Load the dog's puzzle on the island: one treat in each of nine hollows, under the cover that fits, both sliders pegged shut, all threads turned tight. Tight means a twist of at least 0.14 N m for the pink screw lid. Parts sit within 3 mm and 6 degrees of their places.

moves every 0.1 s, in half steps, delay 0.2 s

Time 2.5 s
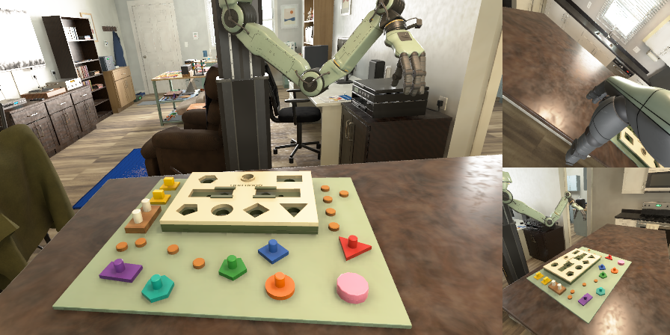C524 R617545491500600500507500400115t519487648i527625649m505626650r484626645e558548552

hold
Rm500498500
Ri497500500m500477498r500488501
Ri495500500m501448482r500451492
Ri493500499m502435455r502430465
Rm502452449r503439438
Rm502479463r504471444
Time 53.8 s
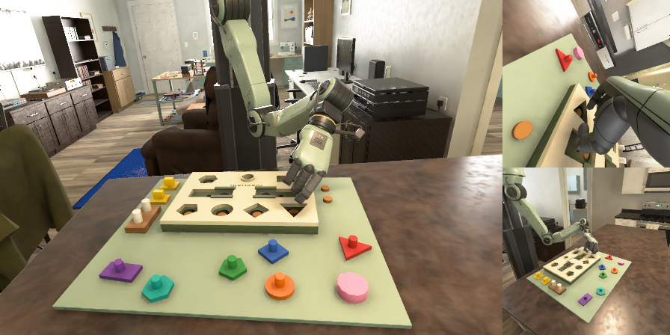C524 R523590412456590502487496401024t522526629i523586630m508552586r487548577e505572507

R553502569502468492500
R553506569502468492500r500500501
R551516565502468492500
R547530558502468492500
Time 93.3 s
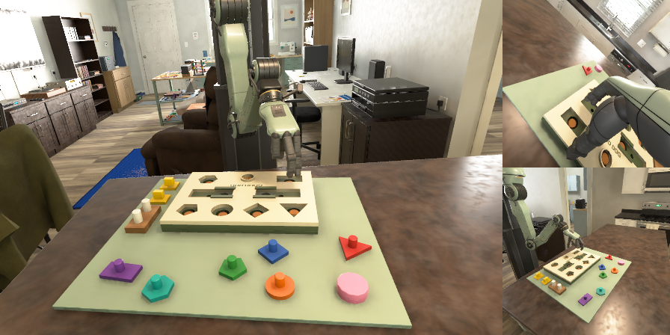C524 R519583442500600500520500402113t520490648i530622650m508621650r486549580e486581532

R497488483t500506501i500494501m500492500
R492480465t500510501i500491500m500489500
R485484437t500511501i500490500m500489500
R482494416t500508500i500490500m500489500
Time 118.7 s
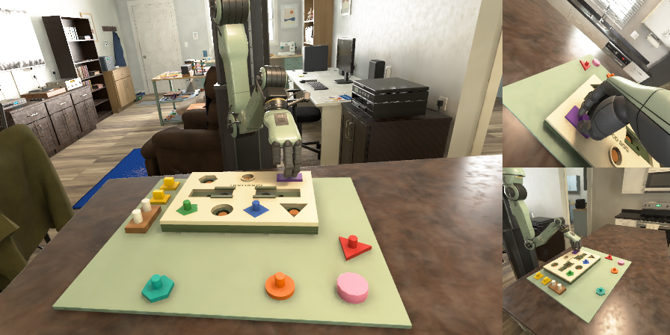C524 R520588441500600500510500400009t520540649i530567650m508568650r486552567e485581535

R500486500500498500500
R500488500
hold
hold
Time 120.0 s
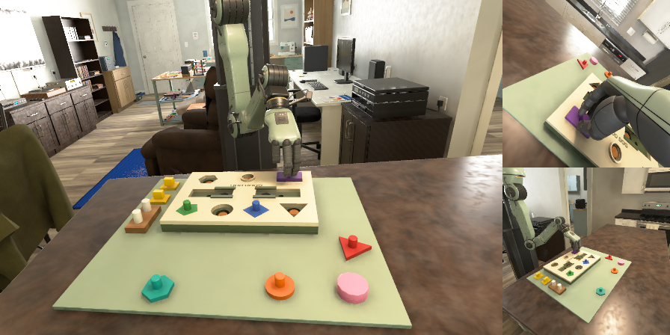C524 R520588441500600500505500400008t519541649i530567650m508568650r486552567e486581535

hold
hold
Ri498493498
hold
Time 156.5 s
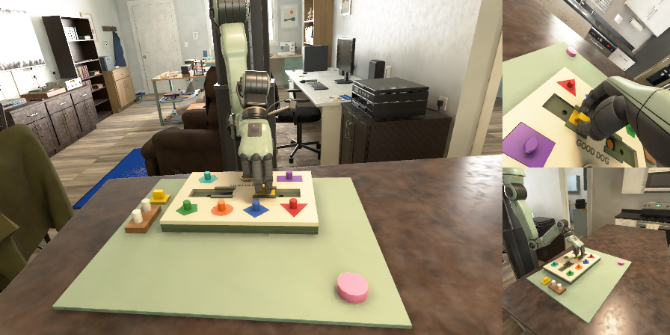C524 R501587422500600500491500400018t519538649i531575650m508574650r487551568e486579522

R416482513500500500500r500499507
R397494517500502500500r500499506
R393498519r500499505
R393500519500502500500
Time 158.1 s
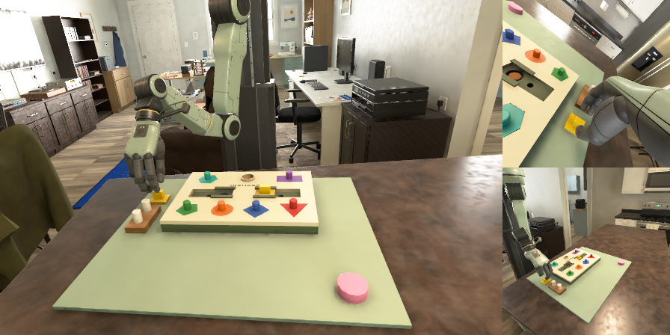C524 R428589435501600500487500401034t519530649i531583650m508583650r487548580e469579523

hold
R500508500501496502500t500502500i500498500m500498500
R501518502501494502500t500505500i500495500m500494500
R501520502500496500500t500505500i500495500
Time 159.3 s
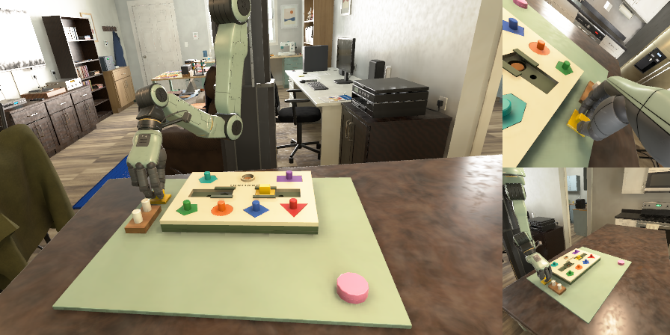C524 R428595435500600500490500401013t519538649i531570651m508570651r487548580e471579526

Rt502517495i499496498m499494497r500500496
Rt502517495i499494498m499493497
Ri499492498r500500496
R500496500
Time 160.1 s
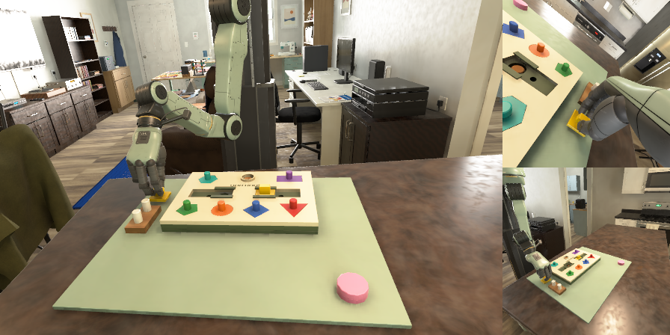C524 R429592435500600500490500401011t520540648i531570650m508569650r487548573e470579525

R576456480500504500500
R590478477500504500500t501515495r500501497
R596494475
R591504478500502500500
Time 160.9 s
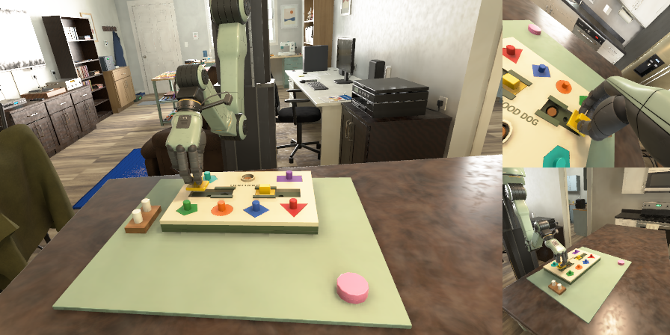C524 R459583427499600500485500401011t520540648i530570650m509569650r487551568e477579522

hold
hold
hold
R500502500500492500500
R502504499500484500500
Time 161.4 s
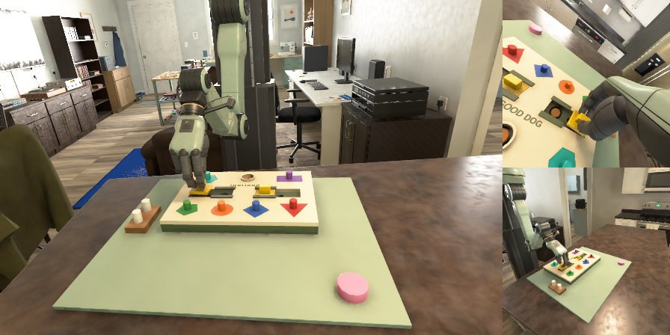C524 R460585427500600500485500401011t520540648i530570650m509569650r487551567e478579524

R500506500
R500508500500496500500
R500510500
R500510500
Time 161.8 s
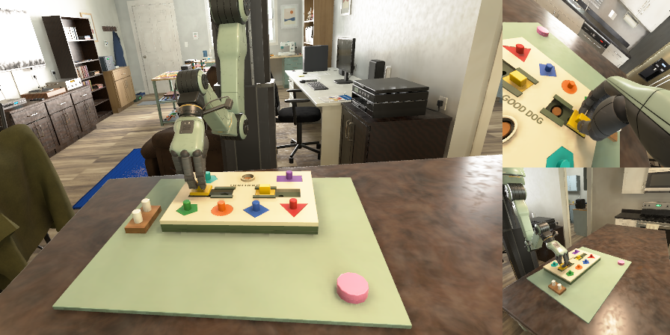C524 R460586427500600500492500400011t520540648i530570650m509569650r487551567e477579524

R500510500
R500510500
hold
hold
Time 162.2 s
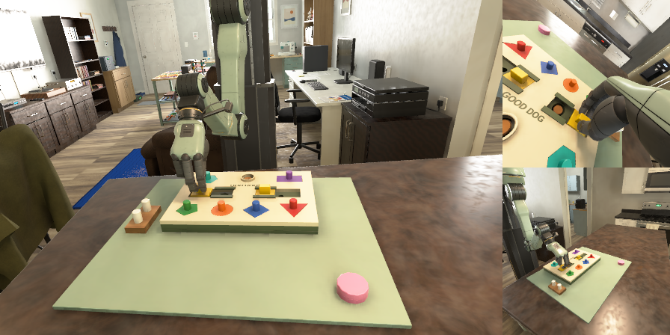C524 R460588427500600500493500400011t520540648i530570650m509569650r487551567e478580525

hold
R506500499
R512500498
R520500498
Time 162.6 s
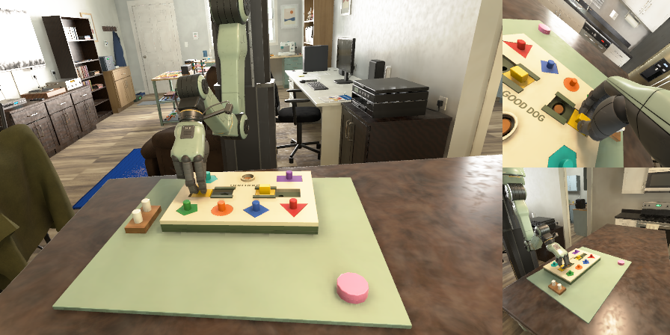C524 R460589427500600500493500400011t520540648i530570650m509569650r487551567e478580526

R524500498
R526500497
R529500498
R530500497
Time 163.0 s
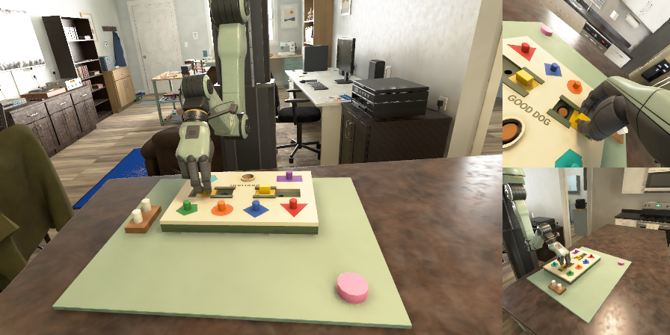C524 R464589426500600500493500400011t520540648i530570650m509569650r487551567e479580526

R530500497
R528500496
R524500498
R520498498
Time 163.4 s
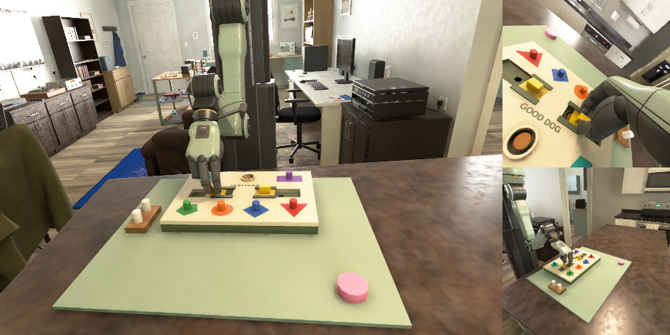C524 R471589426500600500493500400011t520540648i530570650m509569650r487551567e480580526

R515500498
R508500498
hold
hold
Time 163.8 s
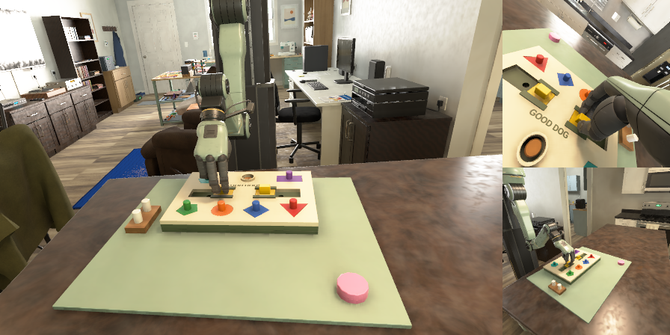C524 R475589425500600500493500400011t519540648i530570650m509569650r487551567e481580526

Rt501508498i500497499m499496499
R502500499500502500500t499500500i500499500m500499500
Rt500499500i500501500m500501500
hold
Rt501500500i500501500m500501500
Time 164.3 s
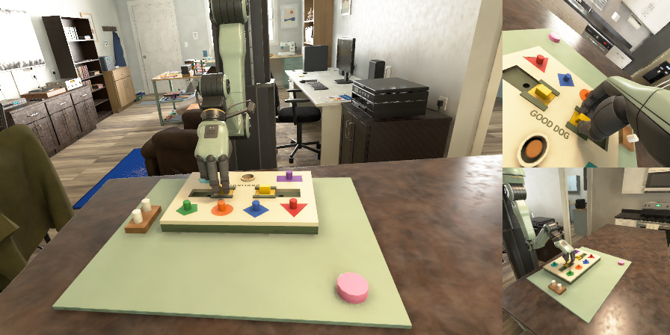C524 R475589425500600500492500400013t519538649i531571650m508570650r487551567e481580526

R500496500500502500500t501500500i500502500m500502500
R498480501t501496500i500505500m500506500r500500501
R492464498t500492500i500509500m500510500r500498506
R464466486502508499500t500491500i500510500m500510500
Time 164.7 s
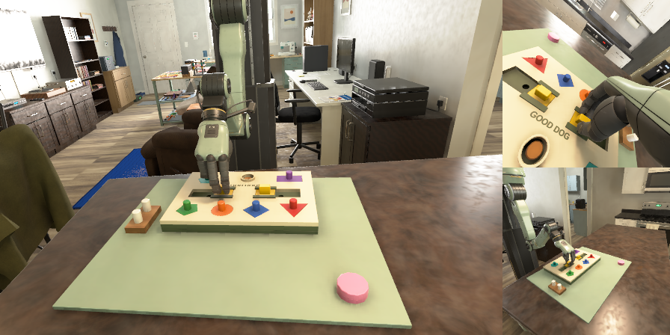C524 R475588425500600500491500400016t519537649i531572650m509572650r487551567e481580526

R435478470502516499500t500495500r500499506
R418492464500520500500r500499507
R412498462500522500500
R412500462500522500500r500499504
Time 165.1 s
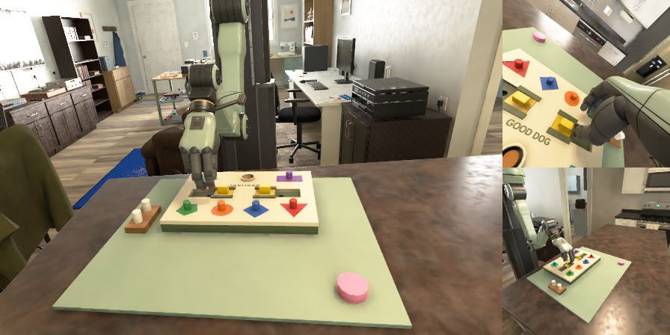C524 R463582420500600500481500402035t519529649i531583650m509583650r487549575e477578516

R412498462499522503500
R412500462499522503500r500500501
R412500462498522501500
R413502464498522501500
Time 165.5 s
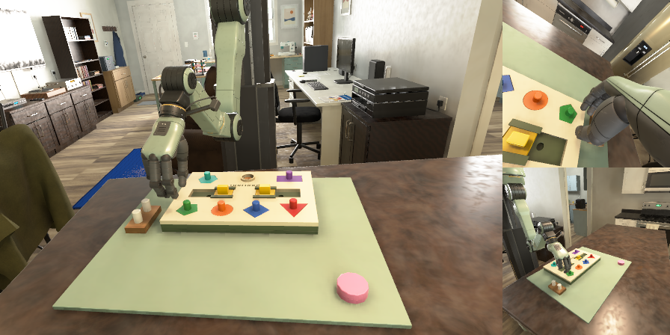C524 R445582412500600501467501406035t519529649i531583650m509583650r487548579e473575509

R421504466499520503500
R442516475499516503500
R467526486499512503500
R487518493
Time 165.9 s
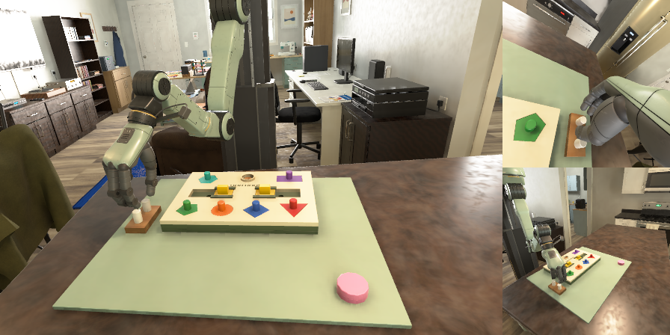C524 R427583405501600501453501412035t519529649i531583650m509583650r487548580e466571501

R499506498
hold
hold
R500508500t500502500i500499500m500498500
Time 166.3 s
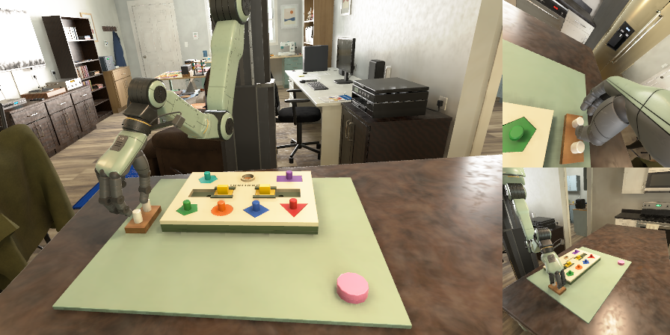C524 R424586404500600500449500414035t519529649i531583650m509583650r487548580e465571501

R500518500t500505500i500495500m500494500
R501522502t500505500
R501518502t500505500i500495500m500494500
R500514500t500504500i500495500m500494500
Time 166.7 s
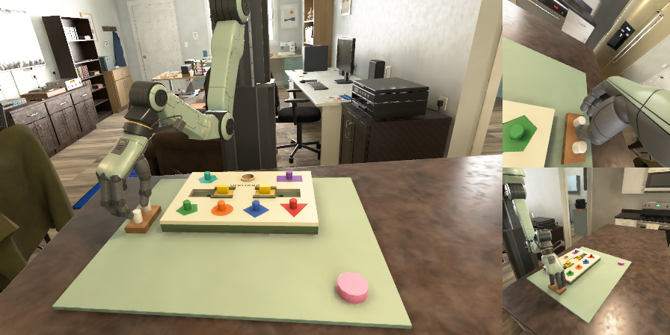C524 R424589404500600500449500414027t519533649i531580650m509578650r487548580e466572502

R500510500t500504500i500495500m500494500
Rt500504500i500495500m500494500
Rt500504500i500495500m500494500
Rt500499500i500495500m499499500
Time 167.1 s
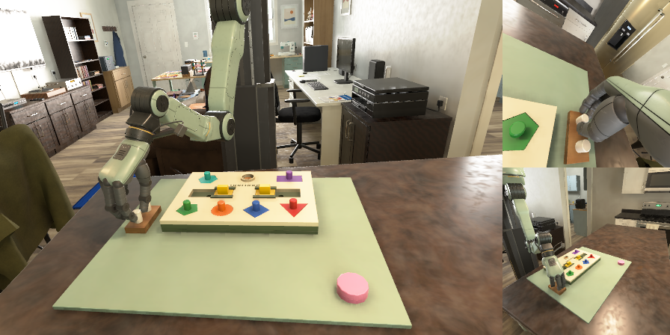C524 R425592404500600500449500414017t520537649i531574650m509572650r487548580e466572503

Rt500499500i500495500
Ri500495500
Rt500503499i500499499m500498499
Rt500508498i500498499m500496498r500500499
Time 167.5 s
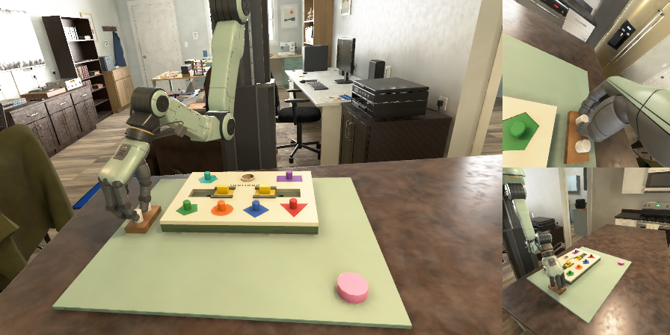C524 R425591404500600500449500414015t520536649i531569650m508570650r487548580e466572503

Rt501510498i499498499m500495498r500500496
R500496500t501510498i499496499
R500478500t501510497i499495498m500494498r500500496
R502456499t501510497i499494498r500500497
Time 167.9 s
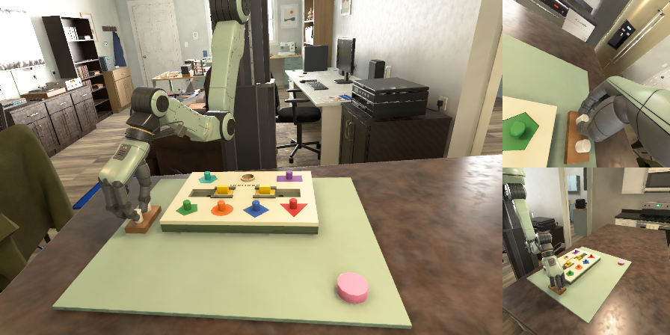C524 R425591404500600500449500414012t520539649i531569650m508569650r487548576e466572503

R515434503500494500500r500500497
R533426506500486500500i499495498r500500497
R560440512500482500500t501511497r500501497
R586464518502482499500t501513497i499494498m499493497r500501497
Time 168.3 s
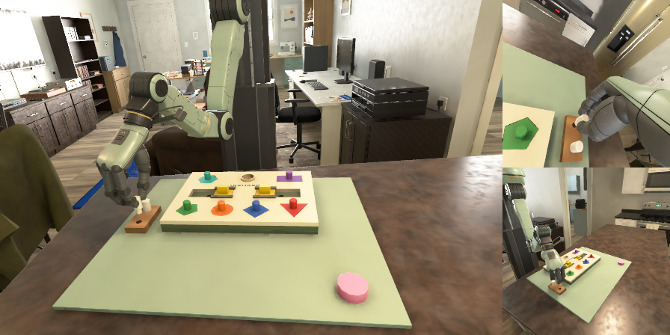C524 R427580404499600500452500412011t520539648i531569650m508569650r487549573e465571500

R599484520502482499500t502514496r500501497
R600496519502482499500t502515496i498493498m499492497r500501497
R600502519501480497500m500492496
R600502519501480497500r500502499
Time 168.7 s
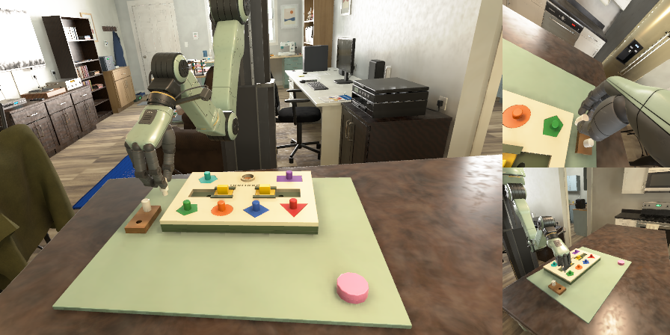C524 R448573408499600500466499406010t520539648i531569650m507569650r487550569e472572501

R599500520502482499500
R601500521502482499500
R601502521501480497500
R599500520499480498500
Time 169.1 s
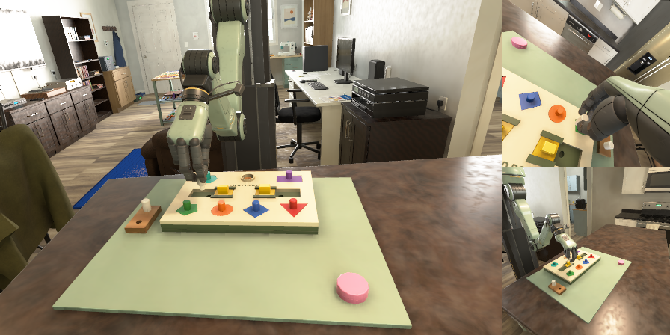C524 R470573413499600500480500402011t520539649i530569650m508569650r487552568e479575506

R599500520501482497500
R600502519502482499500
R599502517502482499500
R598504518501482497500
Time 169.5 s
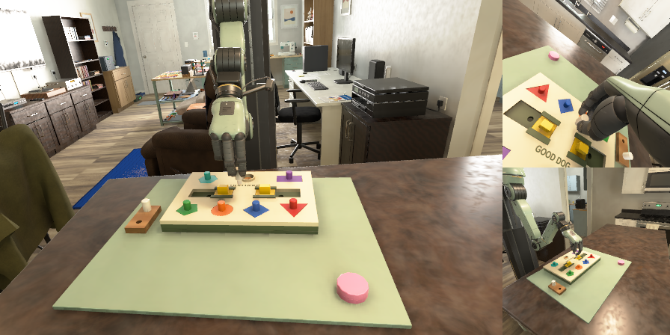C524 R489573417500600500492500400011t520539649i530569650m508569650r487552568e484576509

R586522518499480498500
R568542514499482498500
R537552509501490497500
R511548503
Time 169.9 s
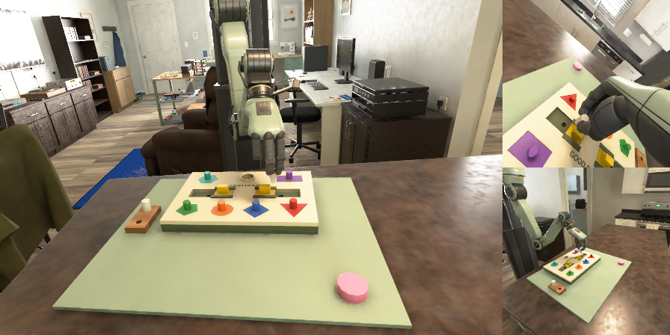C524 R511578421499600500508500400011t520539649i530569650m508569650r487552568e489577514

R499530498
Rt500510497i499495498m500495498r500500499
R498500501
hold
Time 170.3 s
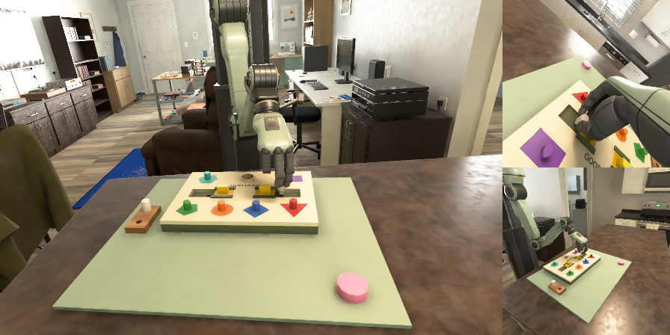C524 R513585421500600500509500400011t520539649i530569650m508569650r487552568e489578518

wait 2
R499500498
R498502497
R498504497
R499508498
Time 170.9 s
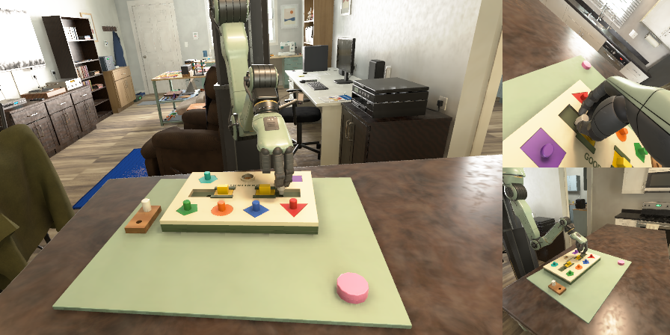C524 R512585421500600500509500400011t520539649i530569650m508569650r487552567e488578518

R500510500
R500510500
R498508501
R499510503
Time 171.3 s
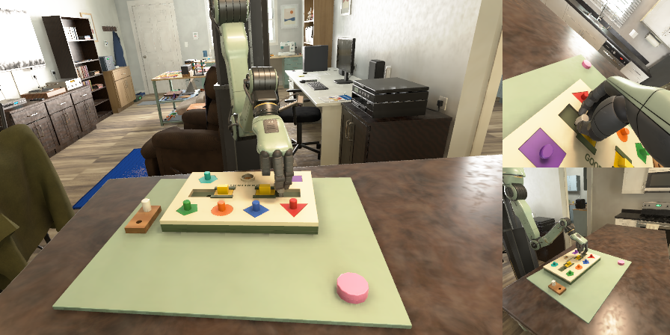C524 R512587421500600500509500400011t520539648i530569650m508569650r487552567e488578519

R500510500
R500510500
R500508500
hold
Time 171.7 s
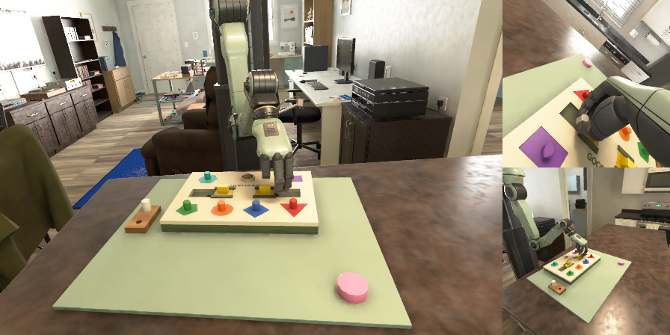C524 R512589421500600500509500400011t520539648i530569650m508569650r487552567e488579520

hold
hold
Rt501505499i500498499m500497499
Rt501500500i500499500m500499500
Rt500499500i500501500m500501500
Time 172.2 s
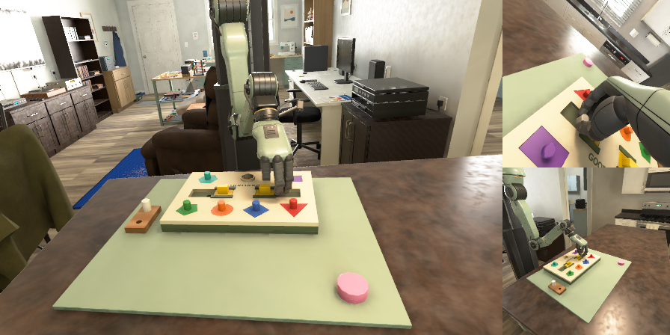C524 R512590421500600500509500400011t520539648i530569650m508569650r487552567e488579521

R500500500500502500500
Rt499500500i500501500m500502500
R500496500t500499500i500502500m500502500
R497476499t500495500i500506500m500506500r500500501
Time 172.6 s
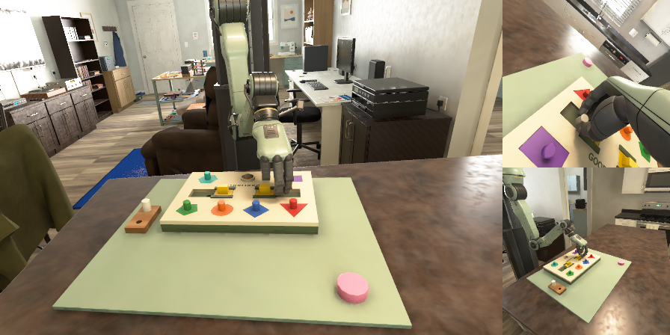C524 R512590421500600500508500400014t520537649i531570650m508570650r487552567e488579521

R488458500t500492500i500511500m500511500r500498506
R452464497500504500500t500492500i500511500m500511500r500496508
R416480494500508500500t500495500r500497508
R399492495500510500500t500499500r500499506
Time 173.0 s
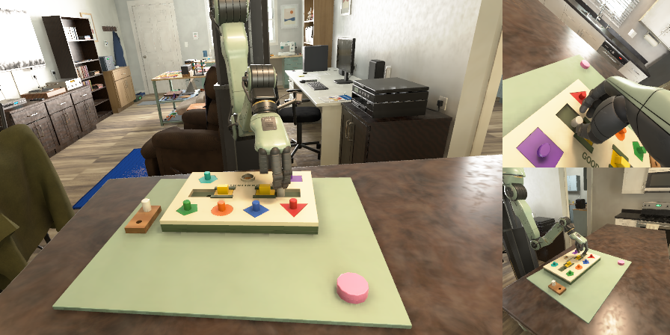C524 R510584421501600500508500400028t520531649i531578650m508578650r487550570e488578518

R393498494501510502500r500500505
R393500494501512502500t500501500
R395500493501512502500
R396500495499510503500
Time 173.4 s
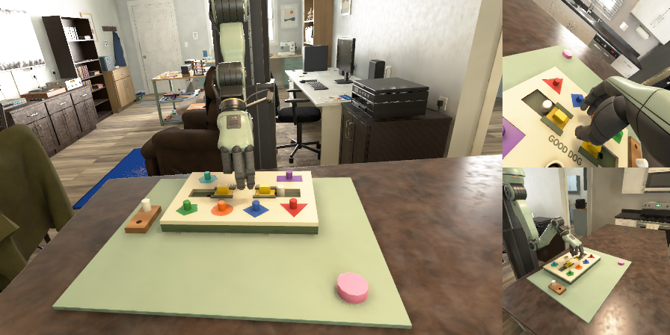C524 R487582419501600500500500400036t520528649i531583650m508583650r487548579e483578517

R394500496498510501500
R394500496500512500500
R395500493501512502500
R395500493501510502500
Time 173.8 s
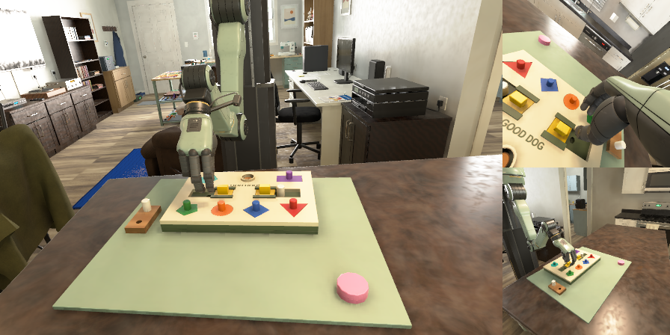C524 R464582418501600500492500400035t520529649i531583650m508583650r487548580e477578516

R395500493499510503500
R396500495499512503500
R403502495500512500500
R427514497500508500500
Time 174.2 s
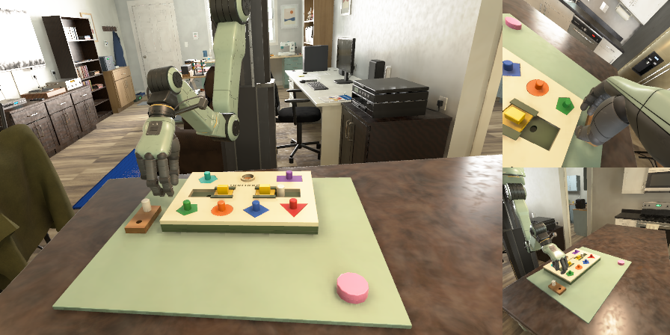C524 R437582417500600500483500402035t520529649i531583650m508583650r487548580e468575510

R455524498499506503500
R481518499
R497506499
hold
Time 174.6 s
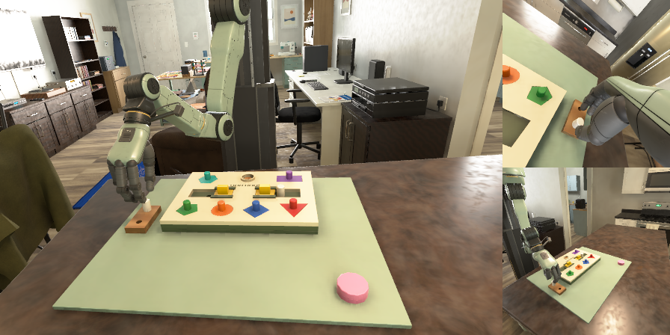C524 R426586416501600500478500402035t520529649i531583650m508583650r487548580e464574509

hold
R501510502t500502500i500498500m500498500
R504518502t500506500i500495500m500494500
R503520501
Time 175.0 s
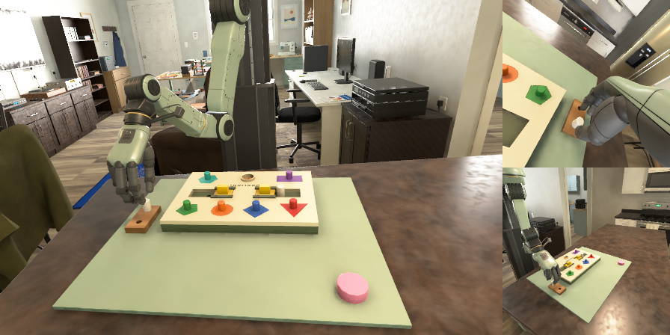C524 R426587416500600500478500402035t520529649i531583650m508583650r487548580e465574510

R500520500t500505500i500495500m500494500
R500516500t500504500i500495500m500494500
R500510500t500504500i500495500m500494500
Rt500505500i500495500m500494500
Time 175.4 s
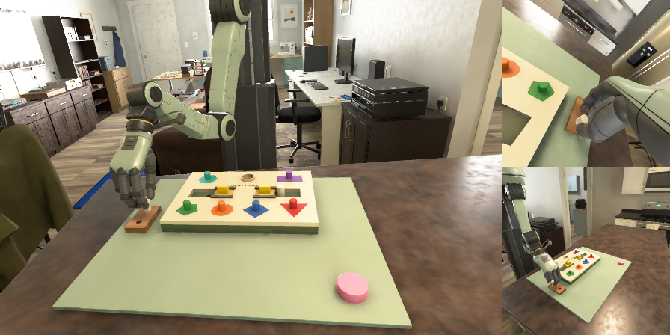C524 R426591416500600500478500402021t520536649i531576650m508575650r487548580e466575512

Rt499505500i500495500m500494500
Rt499500500i500495500m500499500
Ri500495500m500500499
Ri500494500
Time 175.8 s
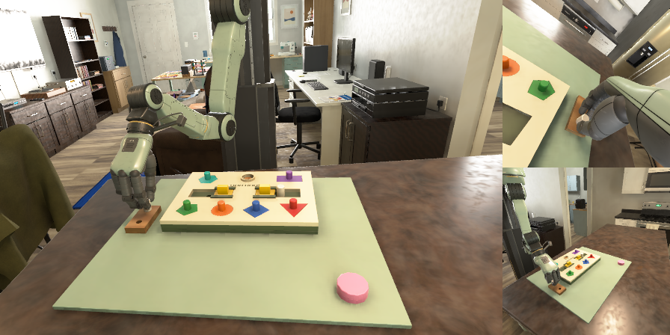C524 R426591416500600500478500402014t520538649i531571650m509571651r487548580e466575512

Ri500496500
Rt501508498i499498499m499495499r500500499
Rt502514497i499497498m499493498r500500497
R500498500t502518495i498495497m499492497r500500496
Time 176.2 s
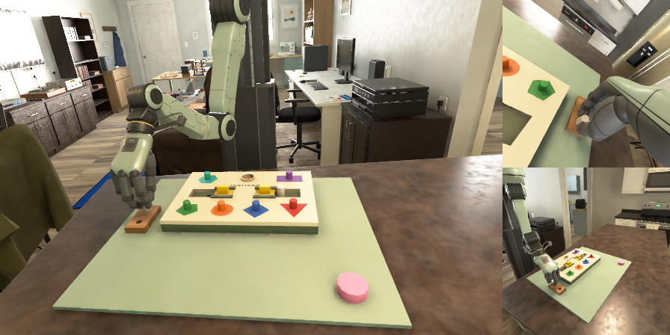C524 R426591416500600500478500402013t519537649i531567651m508571650r487548579e466575512

R500480500t501513496i499495498m500494497
R505458502t501511497r500500496
R527446508t500510497
R552446514r500500497
